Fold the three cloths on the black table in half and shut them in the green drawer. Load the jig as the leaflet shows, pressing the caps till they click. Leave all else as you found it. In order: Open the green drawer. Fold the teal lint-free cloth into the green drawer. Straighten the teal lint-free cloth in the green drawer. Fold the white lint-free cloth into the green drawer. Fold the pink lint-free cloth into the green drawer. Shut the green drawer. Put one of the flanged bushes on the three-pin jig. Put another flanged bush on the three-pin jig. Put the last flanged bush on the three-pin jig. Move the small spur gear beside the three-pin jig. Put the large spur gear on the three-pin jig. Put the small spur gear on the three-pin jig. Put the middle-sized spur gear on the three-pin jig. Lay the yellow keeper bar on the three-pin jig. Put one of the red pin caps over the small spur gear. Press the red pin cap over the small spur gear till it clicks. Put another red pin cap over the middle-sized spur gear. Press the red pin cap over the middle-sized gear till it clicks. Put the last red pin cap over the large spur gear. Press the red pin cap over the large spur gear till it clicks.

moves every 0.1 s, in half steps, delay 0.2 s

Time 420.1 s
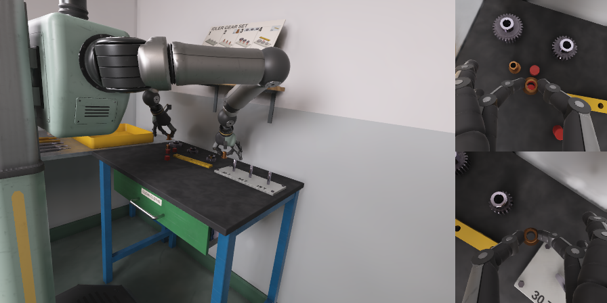C515 R506572519504579561600495501014t500483644i523578645m500514646r477578645e527482411 L430564553525580555591500458014t500517645i523420645m500485646r477420645e357472544

R496478487500504500500
R499484490
R500488492500502500500 L500498497
R502494490500502500500 L506498492500502500500
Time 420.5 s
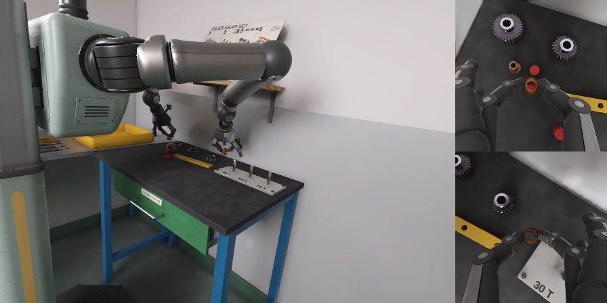C515 R506567516505579560600495498014t500483644i523578645m500514646r477578645e527478409 L430564553525580555591500458014t500517645i523420645m500485646r477420645e357472544

R505496485500504500500 L513498485500504500500
R510496478500506500500 L524498476500508500500
R513496469500508500500 L534498469500512500500
R516496464500510500500 L541498462500514500500
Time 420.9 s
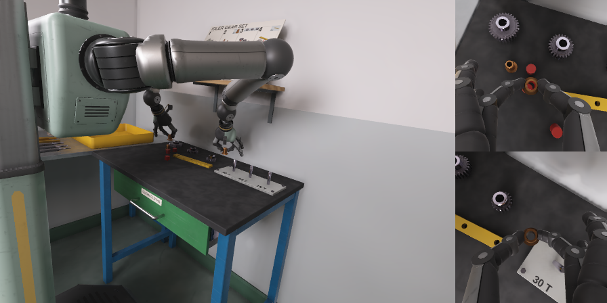C515 R507566514507580560600495495014t500483644i523578645m500514646r477578645e528478407 L433564551526580554590500456014t500517645i523420645m500485646r477420645e358472544

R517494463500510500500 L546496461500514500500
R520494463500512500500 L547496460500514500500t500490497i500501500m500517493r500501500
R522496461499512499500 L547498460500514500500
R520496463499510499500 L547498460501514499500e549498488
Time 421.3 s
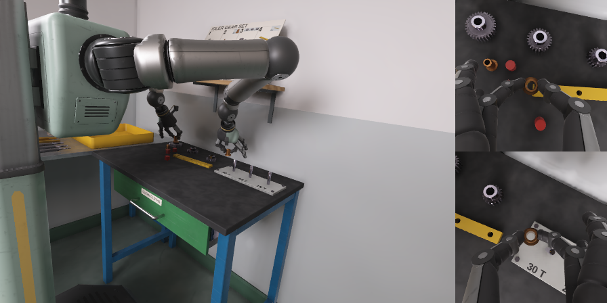C515 R511566506511580560599495488014t500483644i523578645m500514646r477578645e529478400 L442564543531580551585500447014t500517645i523420645m500485646r477420645e366472543

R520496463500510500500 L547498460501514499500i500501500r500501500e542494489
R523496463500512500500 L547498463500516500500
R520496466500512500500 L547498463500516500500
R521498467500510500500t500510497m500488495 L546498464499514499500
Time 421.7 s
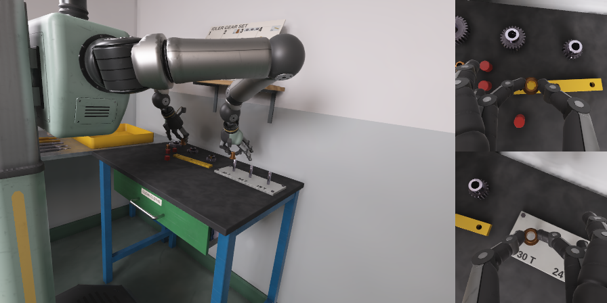C515 R516565498516580558598495479003t500487643i523578645m500507643r477578645e530478392 L454564534537580548579500438014t500517645i523422645m500486646r477422645e377471541

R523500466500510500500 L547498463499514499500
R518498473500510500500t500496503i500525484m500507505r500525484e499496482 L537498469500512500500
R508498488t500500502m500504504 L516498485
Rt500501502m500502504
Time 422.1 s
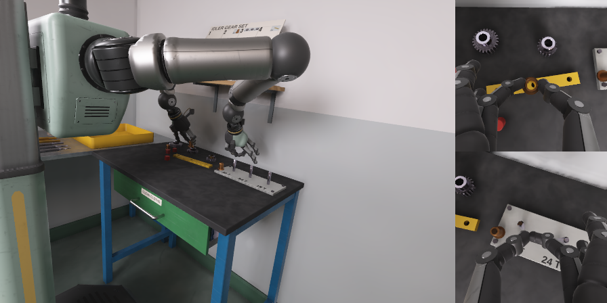C515 R521565491521580557596495471000t500490643i523578645m500503642r477578645e531479385 L464564526542580543571500430014t500517645i523422645m500486646r477422645e385472538

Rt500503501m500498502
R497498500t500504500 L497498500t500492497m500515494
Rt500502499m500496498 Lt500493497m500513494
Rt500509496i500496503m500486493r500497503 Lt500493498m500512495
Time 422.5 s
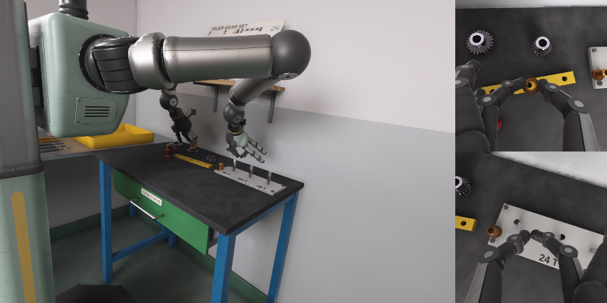C515 R522565490522580556595495470000t500490645i523602629m500506647r477602630e530478384 L466564525542580543571500429014t500517645i523422645m500486646r477422645e387472538

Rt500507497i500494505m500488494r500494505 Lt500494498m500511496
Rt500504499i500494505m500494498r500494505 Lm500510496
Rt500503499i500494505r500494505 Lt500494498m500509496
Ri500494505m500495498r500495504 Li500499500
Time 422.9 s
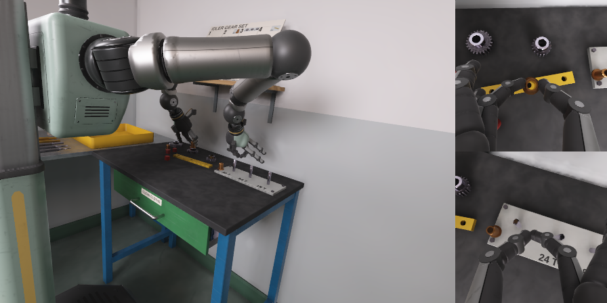C515 R522565490522580556595495470000t500492645i523599632m500505646r477599632e530478384 L466564525542580543571500429015t500518645i523422645m500486646r477422645e387472538

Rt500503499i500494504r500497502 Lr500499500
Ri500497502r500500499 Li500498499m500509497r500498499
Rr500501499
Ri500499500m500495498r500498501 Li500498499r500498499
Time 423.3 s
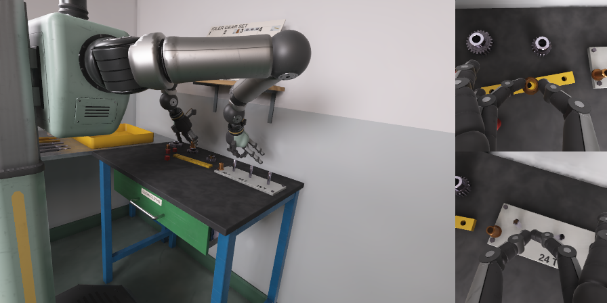C515 R522565490522580556595495470000t500491645i523592638m500505647r477593637e530478384 L466564525542580543571500429015t500518645i523421645m500485646r477421645e387472538

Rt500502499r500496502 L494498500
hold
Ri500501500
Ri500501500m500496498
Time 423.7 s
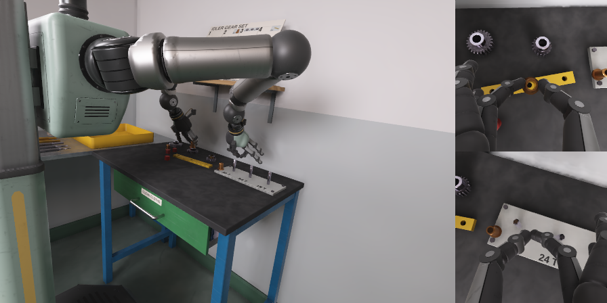C515 R522565490522580556595495470000t500491645i523590638m500505647r477591638e530478384 L465564525542580543571500429015t500518645i523419644m500485646r477420644e387472538

Rr500501500
Rt500502498
Rt500497501i500498501m500502500r500501500
Rt500476507i500494504m500520505r500504497
Rt500455507i500488507m500549506r500508494
Rt500442501i500486507m500552503r500510493
Rt500453496i500488505m500550495 Li500499499m500509497r500499499
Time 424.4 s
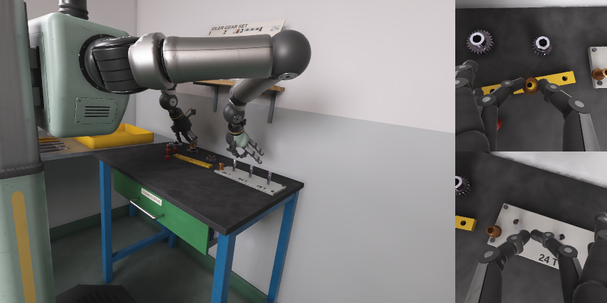C515 R522565490522580556595495470000t500490645i523590639m500506647r477591638e530478384 L465564525542580543571500429015t500518645i523419644m500485646r477419644e387472538

Rm500530494r500505496
Rt500482494m500518495
hold
Rt500496497i500499500m500502498
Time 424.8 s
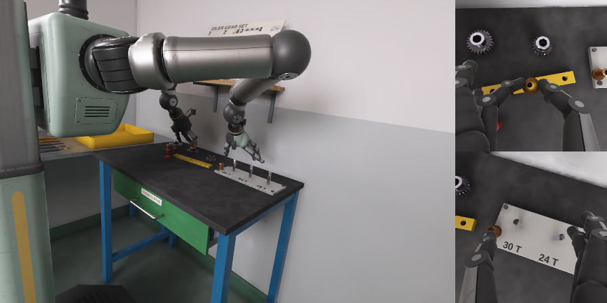C515 R522565490522580556595495470116t500433649i523575646m500567649r477602630e530478384 L465564525542580543571500429015t500518645i523419643m500485646r477419643e387472538

R493498501500502500500t500502498i500496500m500497499
R487498504t500507499i500492500m500493499
R476496509500504500500t500509499i500490500m500491500
R468496513500508500500t500510500i500489500m500490500
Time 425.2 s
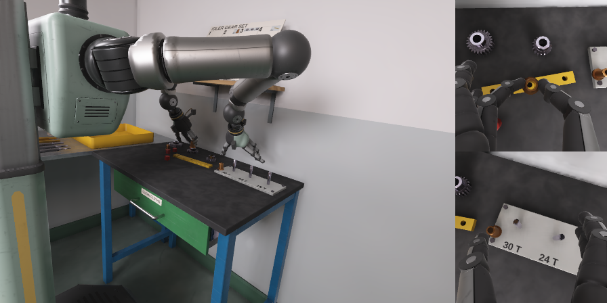C515 R522565490522580556595495470126t500427646i523572647m500572647r477603629e530478384 L465564525542580543571500429015t500518645i523418643m500485646r477419643e387472538

R465498515500510500500t500509500i500489500m500489500
R462498515501510499500t500508500i500489500m500489500
R463498512499508499500t500506500i500489500m500489500
R464498514499508499500t500506500i500489500m500489500
